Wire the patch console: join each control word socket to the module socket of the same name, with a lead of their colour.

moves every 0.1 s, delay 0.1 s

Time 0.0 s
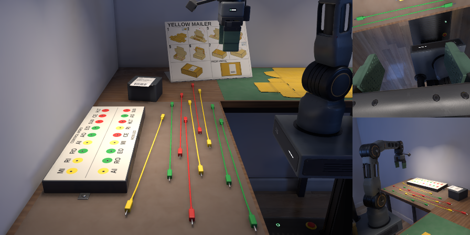C523 R529539458501600500502500600094e608493489

hold
B501500505
B504500518
B508500536
R500500499 B511501552
B513501562
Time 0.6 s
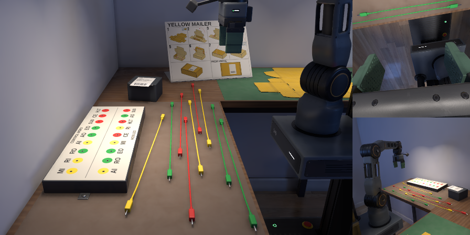C523 R529539448501600500493500600094e605493486

B513501564
B513501560
B512501553
B509500540
B505500524
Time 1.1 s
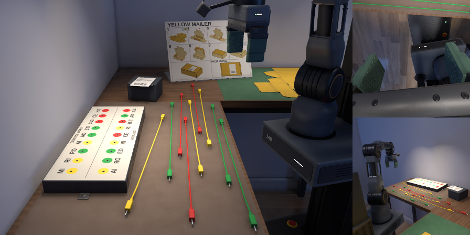C523 R535539427501600500471500596094e601493480

B503500507
R499500501 B506500488
B514500469
B523499453
B529499442
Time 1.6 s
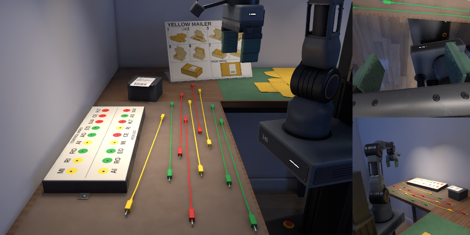C523 R528538429500600500475500597094e597493480

R499500501 B531498437
B531498436
B530498440
B525499452
B517499467
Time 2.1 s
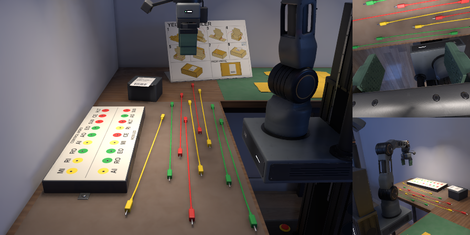C523 R499539450501600500499500600094e579493483

B508500484
R502499499
hold
hold
hold
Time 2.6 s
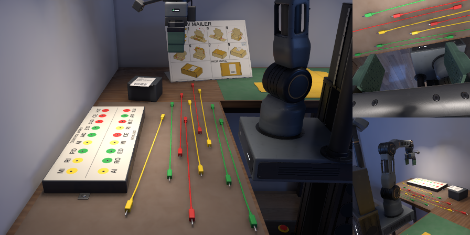C523 R495538454501600500503500600094e574493484

hold
R499502516500498499460
R498506532500495496460
R499516541501486490460
R500527543503477484460
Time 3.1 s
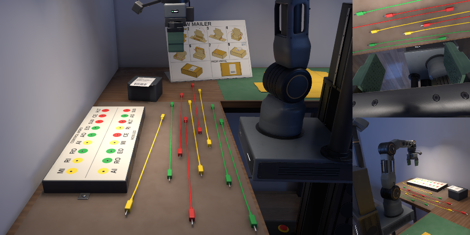C523 R495542466508600500492500600084e573493485

R499531543505473481460
R500530542507472481460
R500529541509471482463
R499529542511470482500
R498529542513471484500
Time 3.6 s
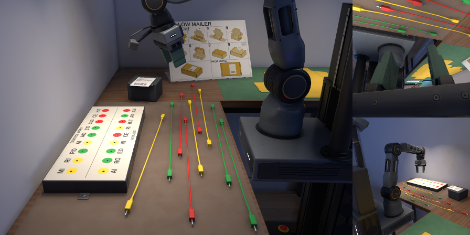C523 R495557487534592521447500585043e562495485

R497529542515471485500
R496527542516471487500
R495527543517470489500
R495528542519470491500
R494529541520471493500
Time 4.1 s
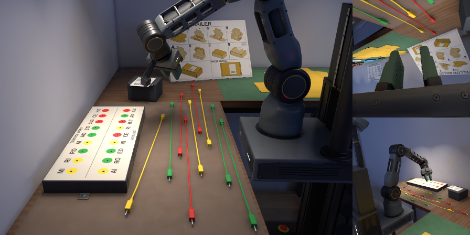C523 R493572510531570564410500544029e554498485

R492531542520471495500
R492534540518474497500
R494537530512482499500
R496535519505491500500
R498521509
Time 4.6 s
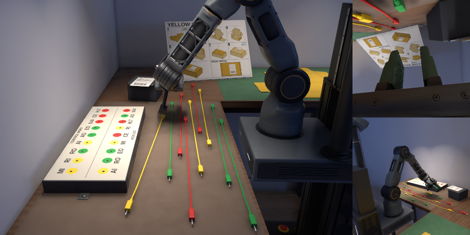C523 R490591530503546589400500503029e545502486

hold
R500500500
hold
hold
R500500500
R501505501500500500495
